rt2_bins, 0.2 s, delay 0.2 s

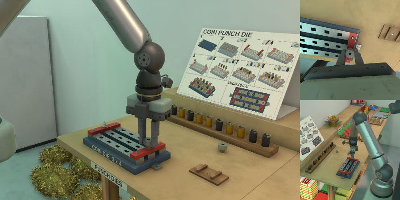R 383 -343 70, 0 0 -100, 27 -96 0, 25. Base. Camera -116 -861 405, 67 69 -29, 72 -69 1

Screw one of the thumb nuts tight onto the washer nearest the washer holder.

0 128 128 128 128 128 45 255 128 128 128
